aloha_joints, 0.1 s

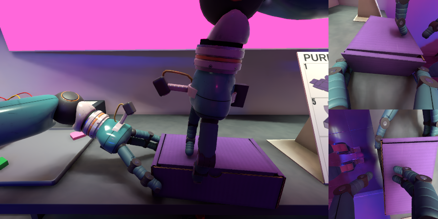R joints 88 46 -73 108 83 -81 88, 433 -55 88, 7 9 -99, 99 -13 5, 43, tips 0 -32 145, 12 30 147, -12 28 146. L joints 55 32 -38 68 109 -70 16, 509 9 31, -13 -86 -49, -99 11 7, 126, tips 0 77 144, 12 -75 145, -12 -76 146. Torso joints 471. Base. Head 0 17. Camera 201 0 247, 96 0 -30, 0 -100 0
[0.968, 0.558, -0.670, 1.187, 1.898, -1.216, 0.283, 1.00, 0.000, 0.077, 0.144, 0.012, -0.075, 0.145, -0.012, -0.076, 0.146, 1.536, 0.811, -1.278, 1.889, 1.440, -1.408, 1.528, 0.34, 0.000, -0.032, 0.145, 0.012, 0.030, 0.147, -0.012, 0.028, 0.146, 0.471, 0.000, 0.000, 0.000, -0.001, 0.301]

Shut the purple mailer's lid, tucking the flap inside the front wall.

[0.968, 0.558, -0.670, 1.187, 1.898, -1.215, 0.286, 0.95, 0.000, 0.064, 0.149, 0.012, -0.065, 0.149, -0.012, -0.067, 0.149, 1.522, 0.804, -1.267, 1.849, 1.488, -1.407, 1.488, 0.33, 0.000, -0.032, 0.145, 0.012, 0.030, 0.147, -0.012, 0.025, 0.145, 0.471, 0.000, 0.000, 0.000, -0.002, 0.301]
